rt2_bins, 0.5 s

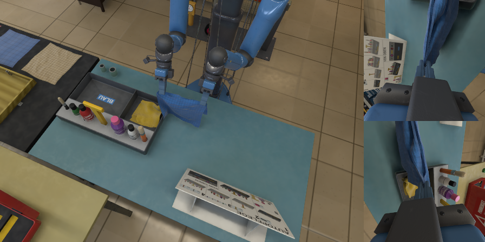R 519 -125 1046, 47 11 -88, 87 9 48, 4. L 500 75 1046, 48 -1 -88, -87 -9 -48, 5. Base. Camera 1045 172 1911, -43 -16 -89, -38 92 2

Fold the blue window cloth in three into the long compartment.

0 152 47 172 131 95 139 255 142 46 172 131 96 139 238 128 128 128
